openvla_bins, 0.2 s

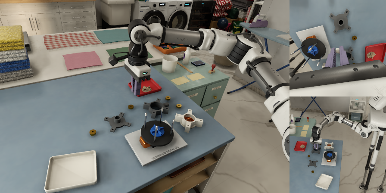R -34 -23 717, -7 80 60, -50 -55 67, 12. Base. Camera 582, 7 -80 -60

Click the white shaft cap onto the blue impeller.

152 146 105 128 128 128 0 128 128 128
